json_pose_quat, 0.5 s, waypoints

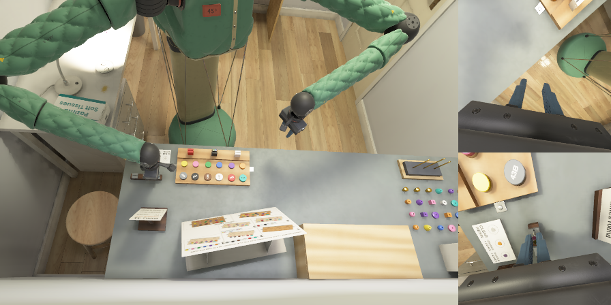R 479 -421 51, 0 0 -100, 91 -41 0, 9. L 548 163 171, 0 0 -100, -98 -18 0, 32. Base. Camera 918 -396 1143, -34 26 -90, 41 91 10
{"right": {"position": [0.479, -0.421, 0.051], "rotation": [0.002, -0.841, -0.542, 0.000], "gripper": 0.009}, "left": {"position": [0.548, 0.163, 0.171], "rotation": [0.002, -0.769, 0.639, 0.001], "gripper": 0.032}, "base": [0.000, 0.000, 0.000]}

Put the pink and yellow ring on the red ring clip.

{"right": {"position": [0.461, -0.355, 0.098], "rotation": [0.002, -0.841, -0.541, 0.000], "gripper": 0.006}, "left": {"position": [0.547, 0.164, 0.171], "rotation": [0.001, -0.769, 0.639, 0.001]}, "base": [0.000, 0.000, 0.001]}
